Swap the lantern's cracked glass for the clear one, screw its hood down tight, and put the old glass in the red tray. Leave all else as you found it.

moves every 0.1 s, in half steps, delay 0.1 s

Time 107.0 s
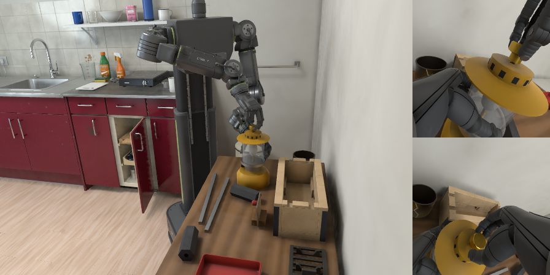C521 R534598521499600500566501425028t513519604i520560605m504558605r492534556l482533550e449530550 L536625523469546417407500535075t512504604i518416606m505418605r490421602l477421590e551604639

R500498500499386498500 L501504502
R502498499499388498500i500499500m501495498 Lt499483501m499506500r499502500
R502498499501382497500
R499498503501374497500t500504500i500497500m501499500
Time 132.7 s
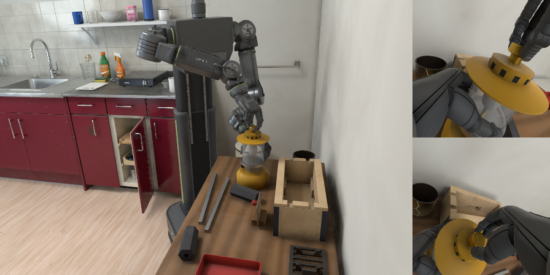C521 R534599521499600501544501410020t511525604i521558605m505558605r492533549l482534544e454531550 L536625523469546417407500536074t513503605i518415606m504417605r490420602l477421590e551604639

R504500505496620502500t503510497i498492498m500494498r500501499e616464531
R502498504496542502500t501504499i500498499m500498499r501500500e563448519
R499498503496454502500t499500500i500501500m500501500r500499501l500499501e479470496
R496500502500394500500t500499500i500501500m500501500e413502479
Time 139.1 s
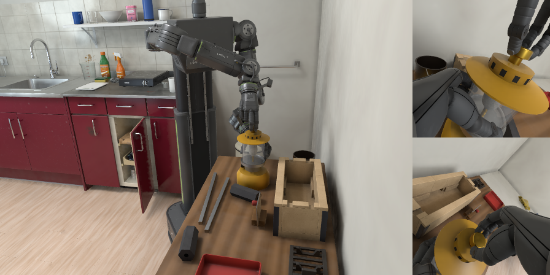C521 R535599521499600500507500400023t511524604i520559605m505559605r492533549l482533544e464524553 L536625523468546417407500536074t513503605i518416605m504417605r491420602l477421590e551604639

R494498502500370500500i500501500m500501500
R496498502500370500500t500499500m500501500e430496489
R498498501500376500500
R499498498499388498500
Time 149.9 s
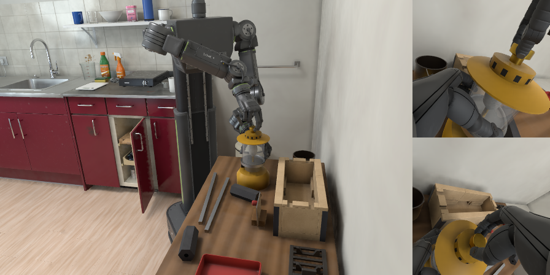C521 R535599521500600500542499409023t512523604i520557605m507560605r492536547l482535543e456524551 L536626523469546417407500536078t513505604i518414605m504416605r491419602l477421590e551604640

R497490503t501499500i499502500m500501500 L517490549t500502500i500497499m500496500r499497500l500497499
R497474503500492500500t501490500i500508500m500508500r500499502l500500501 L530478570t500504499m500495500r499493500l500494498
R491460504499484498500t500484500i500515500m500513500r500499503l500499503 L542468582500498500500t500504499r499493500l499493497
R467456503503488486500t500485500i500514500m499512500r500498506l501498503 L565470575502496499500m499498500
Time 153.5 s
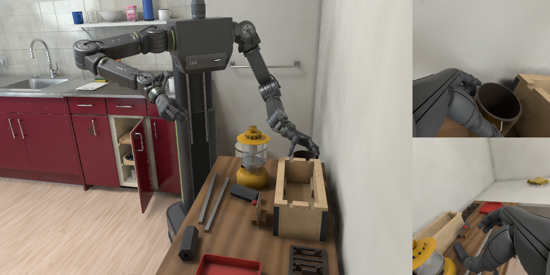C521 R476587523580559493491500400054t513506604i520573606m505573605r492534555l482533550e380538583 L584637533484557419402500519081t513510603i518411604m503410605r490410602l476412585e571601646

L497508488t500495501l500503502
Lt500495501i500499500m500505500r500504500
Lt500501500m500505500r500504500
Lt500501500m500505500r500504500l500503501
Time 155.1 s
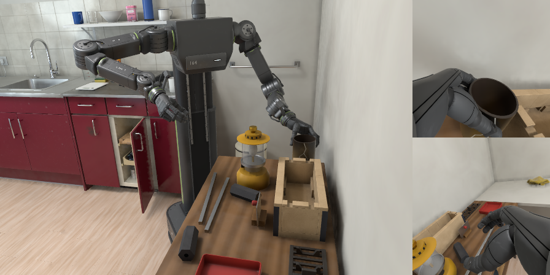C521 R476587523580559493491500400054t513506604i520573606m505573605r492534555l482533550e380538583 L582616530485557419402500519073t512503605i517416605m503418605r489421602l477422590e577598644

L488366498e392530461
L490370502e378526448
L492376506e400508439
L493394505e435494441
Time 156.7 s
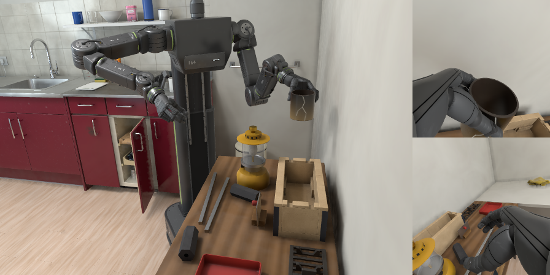C521 R475587521580559494492500400054t513506604i520573606m505573605r492534555l482533550e378538579 L578578529485557419402500518073t513503605i517416605m503418605r489422602l477422590e552600628

Lt500480502 B509471512
B511467514
B512463516
B513459517
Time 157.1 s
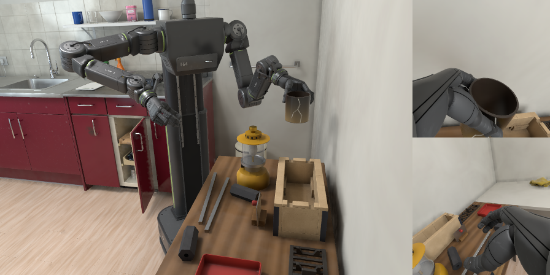C521 R469587512581559497496500400054t513506604i520573606m505573605r492534555l482533550e371538567 L572578524488557419401500515073t513503605i517416605m503418605r489422602l477422590e543600623

B515455518
B517452520
B517449522
B518446523
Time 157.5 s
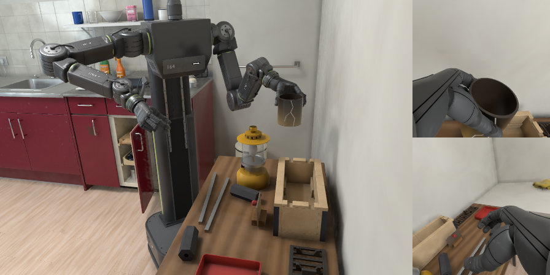C521 R462587499581559501502500400054t513506604i520573606m505573605r492534555l482533550e360538548 L564578516492557418400500509073t513503605i517416605m503418605r489422602l477422590e529600613

B519443524
B520440525
B521439526
B522438526
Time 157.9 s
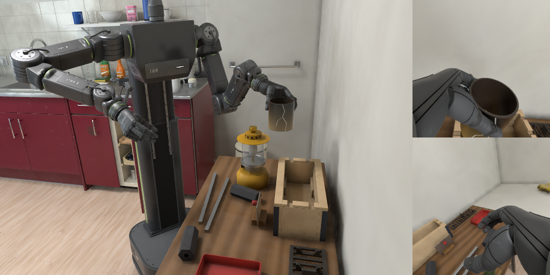C521 R453587481580559507509500400054t513506604i520573606m505573605r492534555l482533550e348538523 L554578506499557418400500502073t513503605i517416605m503418605r489422602l477422590e512600600

B522436526
B522435527
B522435528
Lt499481502i501514502 B522435528
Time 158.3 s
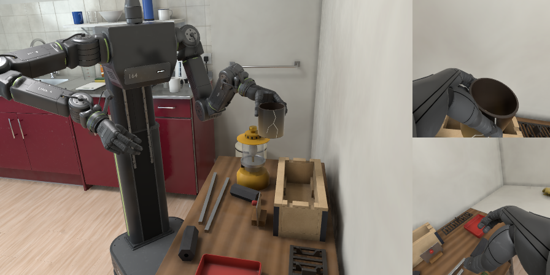C521 R445587460579559514517500401054t513506604i520573606m505573605r492534555l482533550e337538493 L543578493505557418400500493073t513503605i517416605m503418605r489422602l477422590e494600583

B522435527
B522436526
B522437526
R502498504 B521438526
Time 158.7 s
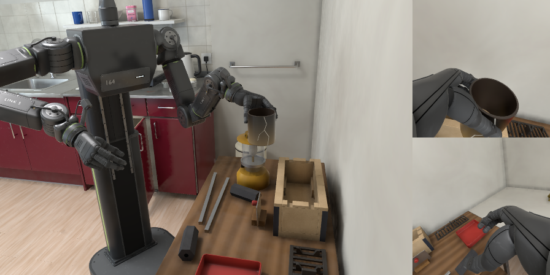C521 R438587438578559520525500403054t513506604i520573606m505573605r492534555l482533550e328538462 L533578479512557419401500485074t512503605i518417605m503418605r489422602l477422590e477600565

B520440526
Lt502481502r500503501 B519443525
B519445523
B518447522
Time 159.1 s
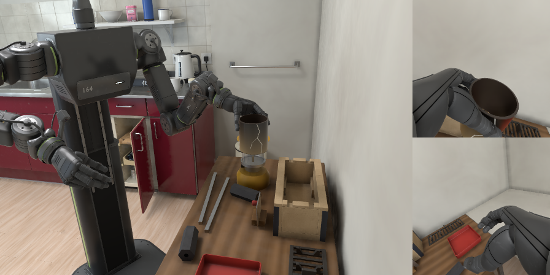C521 R434587417576559527533500406054t513506604i520573606m505573605r492534555l482533550e323538433 L526578465519557420403500477074t512504605i518417606m503418605r489422602l477422590e463600547

Lr500501500 B517450521
B515454519
B514458517
B513462516
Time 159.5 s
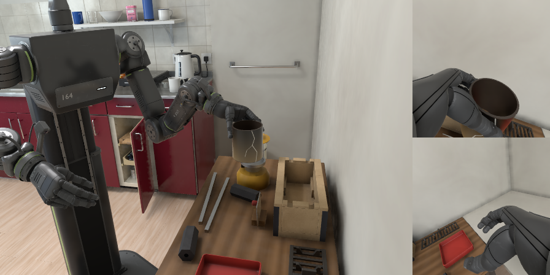C521 R432587400574559531539500408054t513506604i520573606m505573605r492534555l482533550e319538408 L520578453524557421404500471073t512504605i518417606m503419605r489422603l477422590e452600531

B511465515
B510470513
B508474511
B507479508
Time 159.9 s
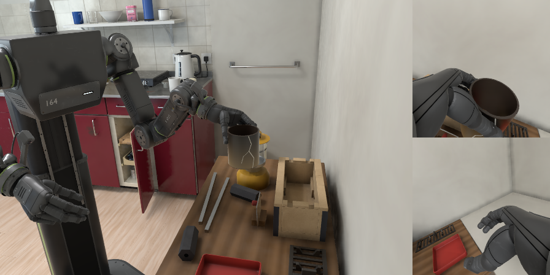C521 R431587388573559535543500410054t513506604i520573606m505573605r492534555l482533550e318538390 L517578445527557422406500467073t512504605i518417606m503419605r489422603l477422590e445600520

B505484507
B504489505
B502493503
L500498504
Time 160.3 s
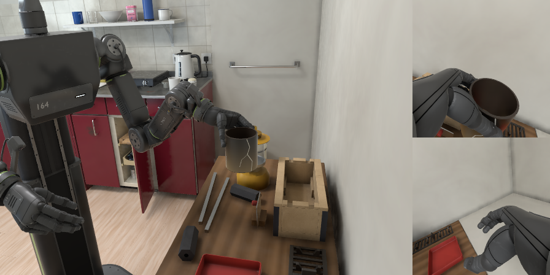C521 R431587382572559536545500411054t513506604i520573606m505573605r492534555l482533550e318538382 L515578441529557423406500465073t512504605i518417606m503419605r489422603l477422590e442600514

hold
hold
hold
hold
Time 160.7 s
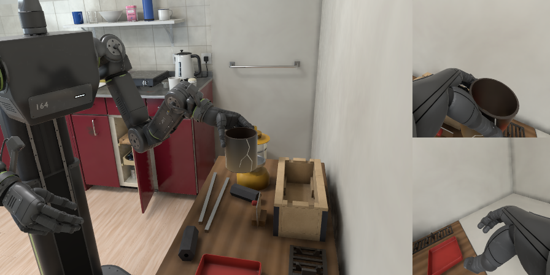C521 R431587381572559536545500411054t513506604i520573606m505573605r492534555l482533550e318538381 L515578441529557423406500465073t512504605i518417606m503419605r489422603l477422590e442600514

L494516485500504500500
L489534470500506500500
L482558449498510501500e478506490
L479572435498514501500t502481502i499513501r500502500e488504497
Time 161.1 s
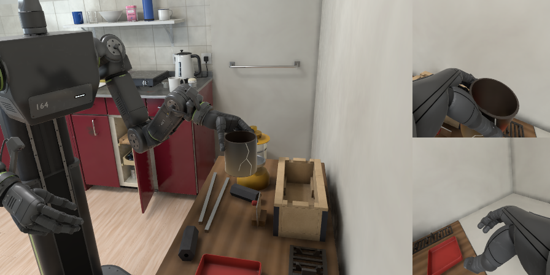C521 R431587381572559536545500411054t513506604i520573606m505573605r492534555l482533550e318538381 L514581438528557423406500466073t513504605i518417606m503419605r489422603l477422590e441600513

L477580425497516499500e504500505
L476584423499516498500e524494509
L477586425500518500500e520492500
L475586426498518501500e508490483
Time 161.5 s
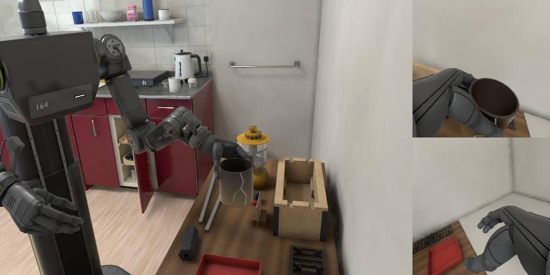C521 R431587381572559536545500411054t513506604i520573606m505573605r492534555l482533550e318538381 L510595425521556420403500475073t513504605i517417605m503419605r489423602l477422590e441601513

L474584424498518501500
L474584424498516501500
L474584424498516501500e507482456
L476584430498516501500e522476460
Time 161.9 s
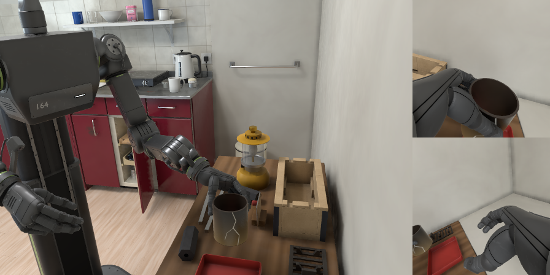C521 R431587381572559536545500411054t513506604i520573606m505573605r492534555l482533550e318537381 L506611411512556418401500485073t514504605i517417605m503419605r489423602l477422590e441599509

L483576451e526476469
L492562475500506500500
L498536494
Lt500481502m500507501
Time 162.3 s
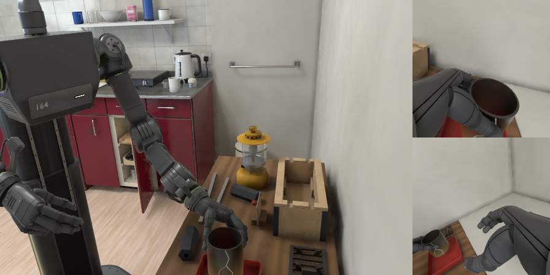C521 R431587381572559536545500411054t513506604i520573606m505573605r492534555l482533550e318538381 L502626400506555417400499492073t514504605i517417605m503419605r489423602l477422590e444595503

L499502503
hold
hold
L499524503e508494494
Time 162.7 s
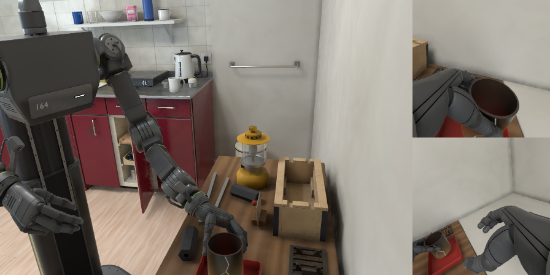C521 R431587381572559536545500411054t513506604i520573606m505573605r492534555l482533550e318538381 L502627400506556417400499492073t513504605i517417605m503419606r489423602l477422590e444595502

L499548503e513488490
L500558504e514486487
L500548504e513486484
L500530504t499481502i501512502m500507500
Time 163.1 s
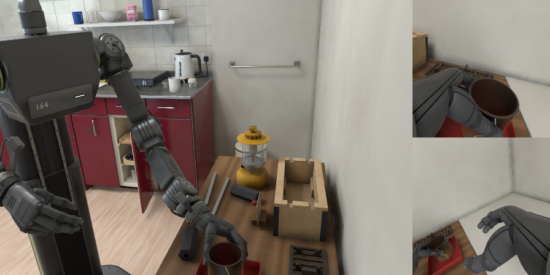C521 R431587381572559536545500411054t513506604i520573606m505573605r492534555l482533550e318538381 L502636400506555417400499492073t513504605i517417605m503419606r489423602l477422590e446593501

hold
hold
hold
hold
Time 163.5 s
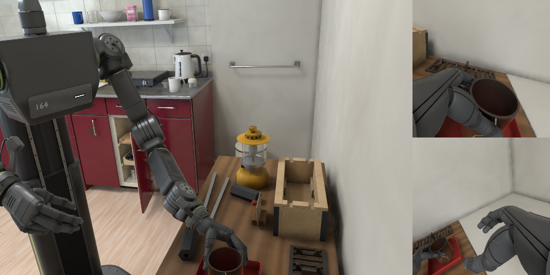C521 R431587381572559536545500411054t513506604i520573606m505573605r492534555l482533550e318538381 L502637400506555417400500492073t513504605i518417606m503419606r489423602l477422590e446592500

Lt499486502i500509501m500505500
L500500504t500495501i500503501m500502500r500501500
L499498507t500501500i500499500m500499500r500499500
L498494512t500501500i500499500m500499500r500498500l500498500
L499484524t500501500i500498500m500498500r500497500l500497499
L498472540t500501500i500498500m500497500r500497500
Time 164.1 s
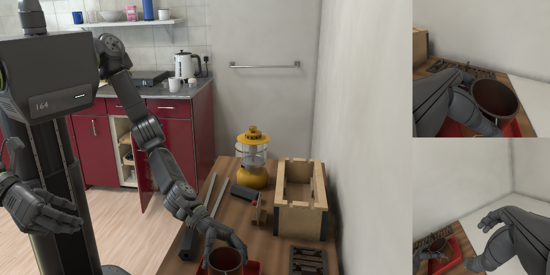C521 R431587381572559536545500411054t513506604i520573606m505573605r492534555l482533550e318538381 L502637401506556417400499492077t513506605i519416605m504417606r489422602l477420590e446593501

L494458557500496500500t500502499i500497499m500496500r500496500l500497499
L491448569500490500500t500503499i499497499m500495500r500492500l500495497
L487434575500482500500r500492500l500493496
L484424574498476501500t499502499m500497499r500494500
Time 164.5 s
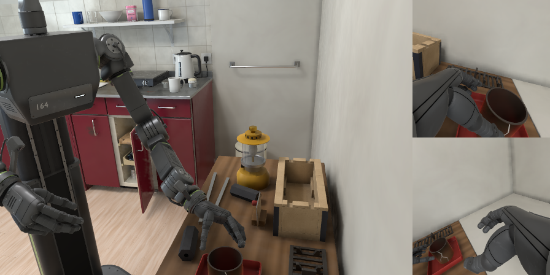C521 R431587381572559536545500411054t513506604i520573606m505573605r492534555l482533550e318538381 L501628413511556418401499487081t513509604i518412605m504412606r489413603l477417588e447598516

L482416569497474499500
L480416561497474499500t500501500l499497498
L482428549499476498500t500501500
L485446537500482500500
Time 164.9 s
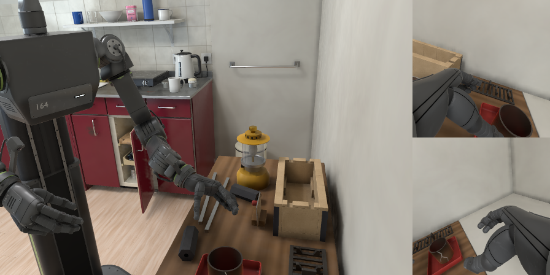C521 R431587381572559536545500411054t513506604i520573606m505573605r492534555l482533550e318538381 L498615423522555420404500473081t513510603i518411604m504410605r489410603l477414587e444601523

L492468523500488500500
hold
hold
hold
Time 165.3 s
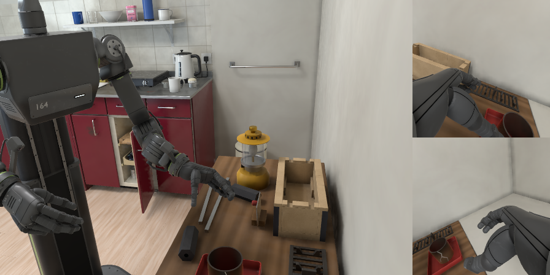C521 R431587381572559536545500411054t513506604i520573606m505573605r492534555l482533550e318538381 L497610426527556422406500467081t513511603i518411604m504410605r489410603l477415587e442602524

hold
hold
hold
hold
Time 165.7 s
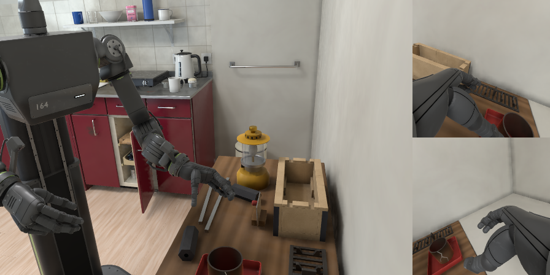C521 R431587381572559536545500411054t513506604i520573606m505573605r492534555l482533550e318538381 L497610426527556422406500467081t513511603i518411604m504410605r489410603l477415587e442602524

hold
hold
hold
hold
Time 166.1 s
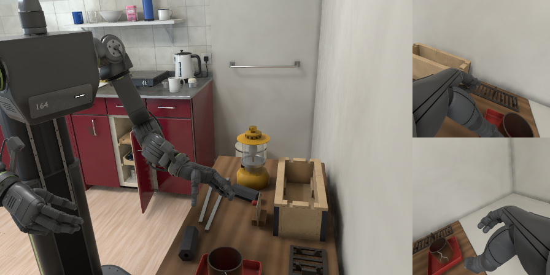C521 R431587381572559536545500411054t513506604i520573606m505573605r492534555l482533550e318538381 L497610426527556422406500467081t513511603i518411604m504410605r489410603l477415587e442602524

done
